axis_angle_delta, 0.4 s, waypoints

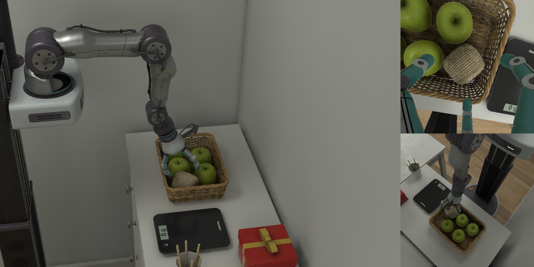R 446 4 129, 37 0 -93, -21 -97 -9, 93, tips 0 -53 123, 46 27 123, -46 27 123. Camera 183 -1458 1332, 17 79 -59, 98 -19 3

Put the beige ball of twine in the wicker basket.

position: -3.2 4.7 -1.0; rotation: -0.19 -0.33 0.92 16.3; gripper: 6.0; thumb: 0.0 1.3 0.0; index: -1.6 -1.0 0.0; middle: 1.8 -1.0 0.0
